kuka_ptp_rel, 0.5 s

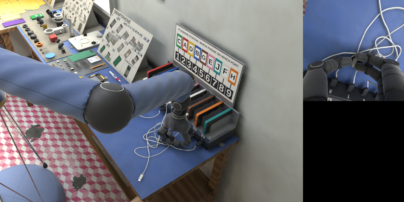R joints 94 67 -117 93 -66 4 3, 698 -592 13, 0 6 -100, -39 92 6, 6, tips 0 -15 158, 15 14 160, -15 14 160. Torso joints 706. Base. Camera 107 -1206 1001, 45 60 -66, 81 -59 1

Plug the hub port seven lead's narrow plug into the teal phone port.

PTP_REL {A1 -0.10, A2 -0.85, A3 -0.14, A4 0.65, A5 0.26, A6 -2.41, A7 -0.16}
GRIP(16.0)
SET_thumb({thumb_x 0.0, thumb_y -4.3, thumb_z -0.5})
SET_index({index_x 0.0, index_y 4.7, index_z -0.2})
SET_middle({middle_x 0.0, middle_y 4.4, middle_z 0.0})
